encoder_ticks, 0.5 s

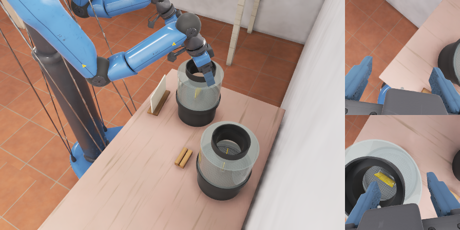R joints -29 15 106 2 -101 -5, 511 33 1078, 29 19 -94, 57 -82 1, 76. L joints 12 -30 139 -4 -79 8, 343 288 1037, 47 17 -87, 34 -94 0, 94. Torso joints 831. Base. Camera 634 -689 1728, -21 60 -77, 94 33 0
1714,2218,3258,2066,899,1989,76,2187,1703,3631,2004,1149,2135,94,831,0,0,2048

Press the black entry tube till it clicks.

1640,2238,3275,2047,859,2057,76,2185,1703,3631,2003,1148,2136,94,831,0,0,2048
